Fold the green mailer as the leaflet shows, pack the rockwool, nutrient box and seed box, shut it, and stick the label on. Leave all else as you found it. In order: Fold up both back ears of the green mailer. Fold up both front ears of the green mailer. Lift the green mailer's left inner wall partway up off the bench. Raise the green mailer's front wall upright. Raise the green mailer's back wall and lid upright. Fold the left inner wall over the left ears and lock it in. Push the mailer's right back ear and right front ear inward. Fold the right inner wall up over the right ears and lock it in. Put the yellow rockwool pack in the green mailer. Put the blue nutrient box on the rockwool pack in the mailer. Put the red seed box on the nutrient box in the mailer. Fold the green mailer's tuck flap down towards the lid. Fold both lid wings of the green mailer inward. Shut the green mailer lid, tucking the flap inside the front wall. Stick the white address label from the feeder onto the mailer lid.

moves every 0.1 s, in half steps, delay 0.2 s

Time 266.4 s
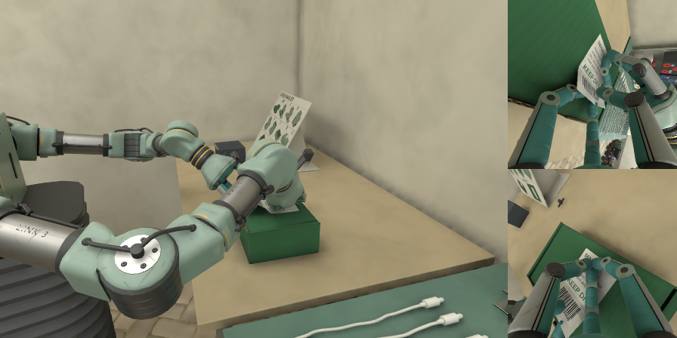C521 R518587429520565573527568432000t500492645i506504647m493502645e461567335 L497586426575561473566426515018t500516647i516492646m484491647e405567491

Rm502503500 L482496496528516501500m502501499
L472494494530518499500i500498501
L465492491532518498500m502501499
L459490489530518499500i499499500
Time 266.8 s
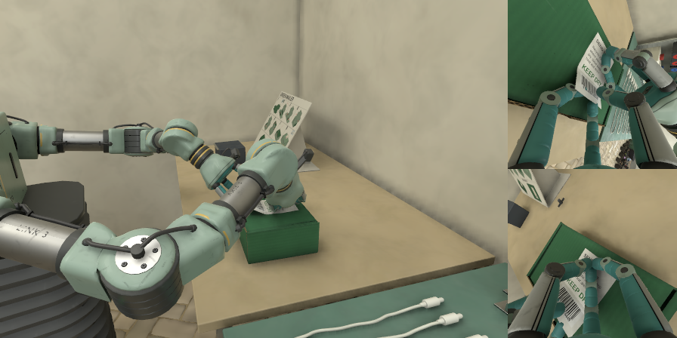C521 R518587429520565573526568432000t500491645i506504647m493502645e461567335 L495587426573565477566425499018t500516647i517491647m486492647e406562491

L457490490526514500500i498501499
L468492492516510501500i497502499m500499500
Ri495499498m502504499
Rt500502499
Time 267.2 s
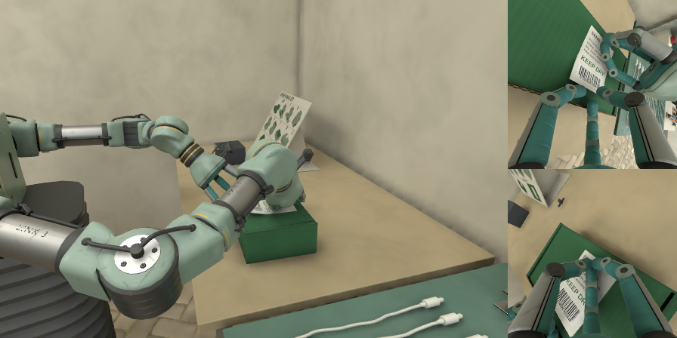C521 R518587429520565573526568432000t500491645i506504647m493502645e461567335 L488585424571567481565426481017t500516647i516491647m487492646e406556492

hold
Rm502504500
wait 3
L499498498
hold
hold
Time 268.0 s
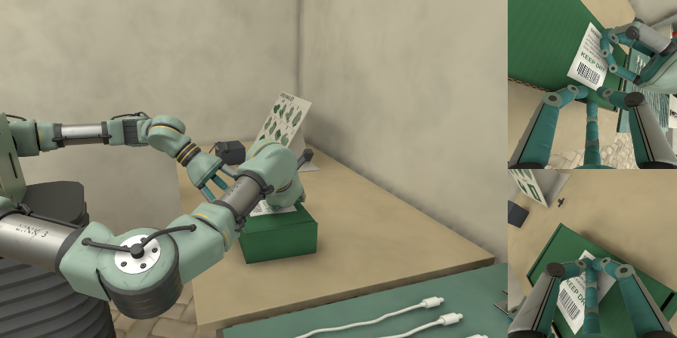C521 R518587429520565573526568432000t500491645i506504647m493502645e461567335 L488585424571568480565426480016t500516647i514492647m486492646e406556493

hold
hold
R507504502 L482492506501500504500
R512504503498502501500 L468486515503500508500
R494504499494502502500 L457478533504500512500
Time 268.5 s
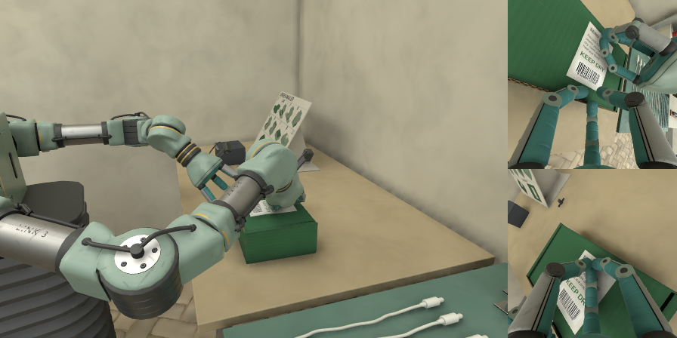C521 R518587429520565573526568432000t500491645i506504647m493502645e461567335 L488586423571568480565426480016t500516647i514492647m486492646e406555492

R468504495491504505500 L455472553504500515500
R443504489486506508500 L455464573505500519500
R429504484481508512500 L457456584506500521500
R424502483480508513500 L462454588506500521500
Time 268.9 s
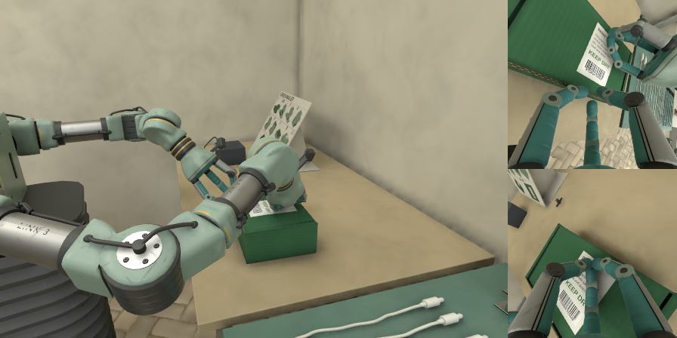C521 R517588429520568571524567429000t500491645i506504647m493502645e461565334 L481583429566573482570431479016t500516647i514492647m486492646e403549499

R424502483480506513500 L471460583505500519500
R425502485481506512500 L481474558
R429504484483504511500 L491486530
R446504489 L495496509
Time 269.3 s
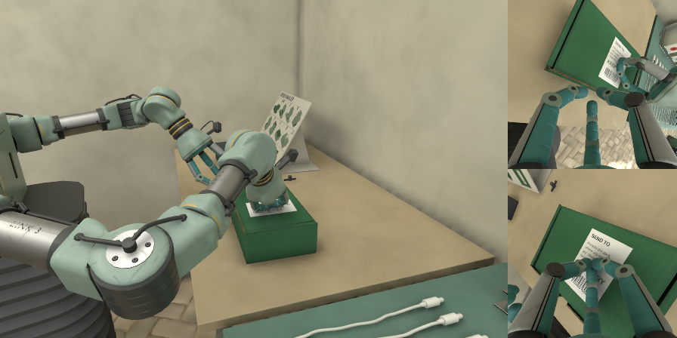C521 R505588426518576562517560422000t500491645i506504647m493503645e461562330 L475576444557580484577441477016t500516647i514492647m486492646e398542507

R465502491494502505500
hold
hold
hold
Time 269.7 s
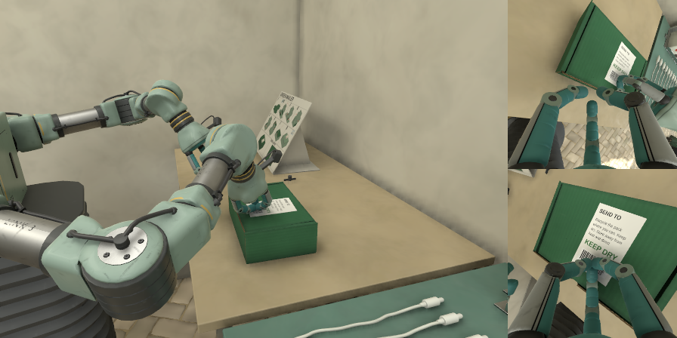C521 R497588424516580558513556418000t500491645i506503647m493504645e460561328 L475575446556581485578442477016t500516647i514492647m486492646e397541507

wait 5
R494494499t500500499i497500498m500503500 L494490512t500509500i507496500m492496500
R494486499t500491501i505505500m492508502 L491482525t500511500i509495500m491495500
R496470501t500481501i514510500m484512502 L487474535t500509500
R500454500t500480501i516511500m483512502 L485470539
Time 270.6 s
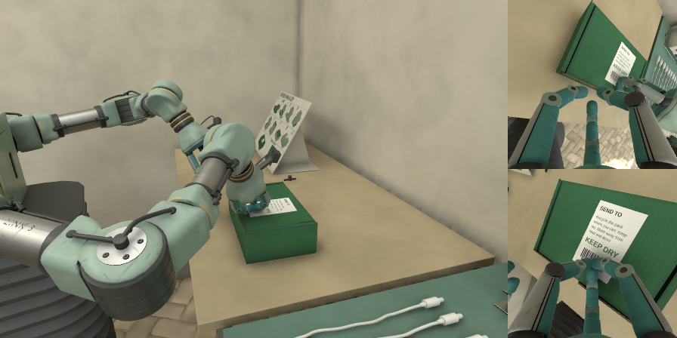C521 R496588424516580557513556418001t500491645i506504647m493504645e461560328 L475575447556581485578442477023t500520647i517490646m483490646e396541508

R504440489 L484472535
R506432472t500495500i507504500m494503500 L485476529
R511430446t500500501i503501500m498500499 L484482522
R515434425m500498499 L485482519
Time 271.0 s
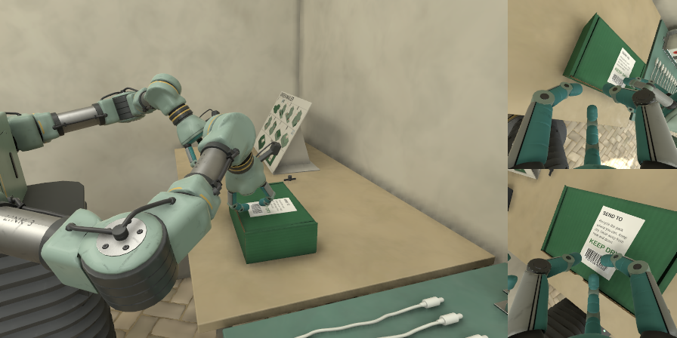C521 R497581423516581557513556418040t500471646i521514646m476517647e461556328 L473571453556581485578442477036t500526647i523487647m478487646e393539512

R519442407t500502500i501499500m501498500 L486482521
R520450398 L486484518
R516458404 L486486518
R515464412t500501500m501499500 L486486518
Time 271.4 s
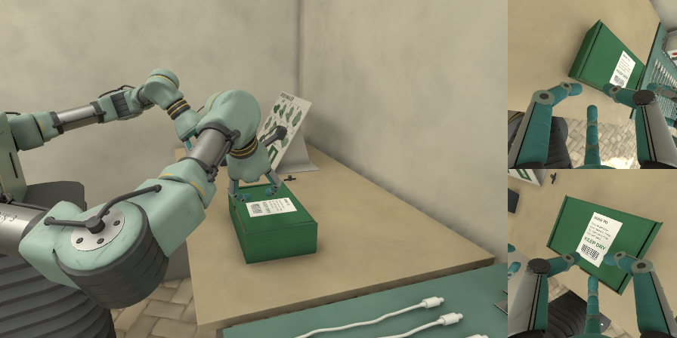C521 R500571410516581557512556418040t500472647i523514646m476515647e458550319 L471568456556581485578442477036t500526647i523487647m478487646e390537515

R512470427 L488486517
R507476441 L489488516
R505484464t500501500i500499500m501499500 L492490509
R501490482 L495494506
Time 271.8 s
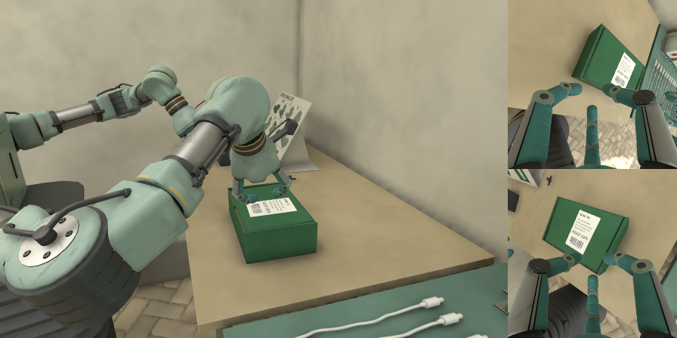C521 R503565396516580557513556418038t500473646i523514646m477514647e454547311 L469566459556581485578442477036t500526647i523487647m478487646e388536517

Rm500499500
L497498502
hold
hold
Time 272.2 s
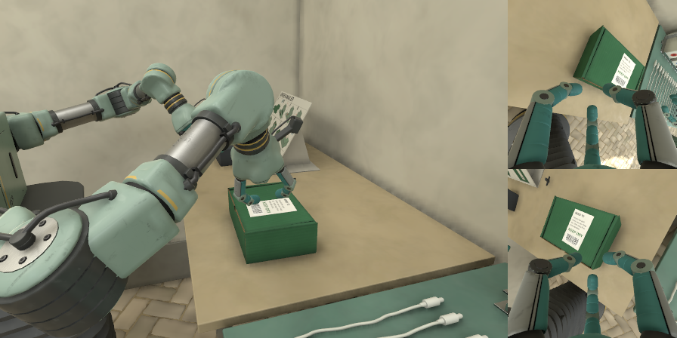C521 R504564392516581557513556418037t500474646i523513646m477513647e453547310 L468566460556581485578442477036t500526647i523487647m478487646e387536517

hold
R495496504
hold
R495496504
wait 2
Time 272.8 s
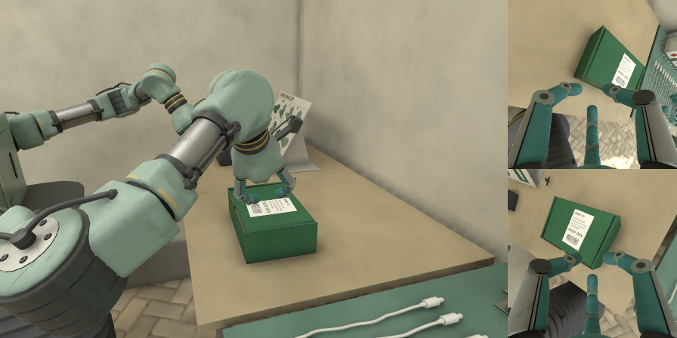C521 R503564392516581557512556418037t500474646i523513646m477513647e453547310 L468566460556581485578442477036t500526647i523487647m478487646e387536517

hold
hold
hold
hold
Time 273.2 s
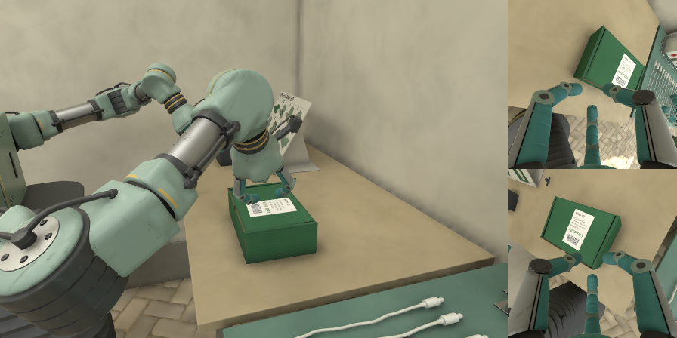C521 R503564393516581557512556418037t500474646i523513646m477513647e453547310 L468566460556581485578442477036t500526647i523487647m478487646e387536517

hold
hold
hold
hold
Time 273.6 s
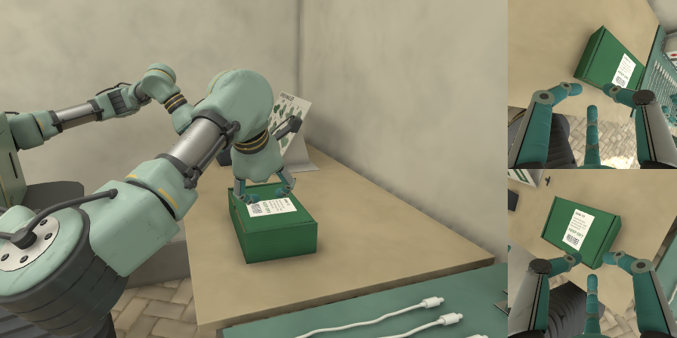C521 R503564393516581557513556418037t500474646i523513646m477513647e453547310 L468566460556581485578442477036t500526647i523487647m478487646e387536517

done
